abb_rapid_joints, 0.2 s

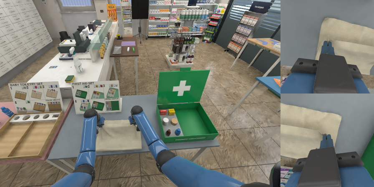R joints -22 27 70 -1 -83 3, 613 -3 863, 24 8 -97, 32 -95 0, 3. L joints 6 20 81 1 -87 -6, 613 266 863, 25 0 -97, 0 -100 0, 2. Torso joints 717. Base. Camera 112 -7 1649, 73 -6 -68, -8 -100 0
T_ROB_R: MoveAbsJ [-22.1,27.1,70.1,-0.8,-82.7,3.2], vmax, fine, tool0;
T_ROB_R: g_MoveTo 2.6;
T_ROB_L: MoveAbsJ [5.9,20.4,80.6,1.3,-86.5,-5.9], vmax, fine, tool0;
T_ROB_L: g_MoveTo 2.3;
Set_torso [717.3];
Set_base [0.0,0.0,0.0];

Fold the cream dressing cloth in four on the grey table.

T_ROB_R: MoveAbsJ [-21.6,31.9,57.6,-2.3,-74.7,8.1], vmax, fine, tool0;
T_ROB_R: g_MoveTo 3.5;
T_ROB_L: MoveAbsJ [5.5,24.5,69.8,1.2,-79.4,-5.6], vmax, fine, tool0;
T_ROB_L: g_MoveTo 0.2;
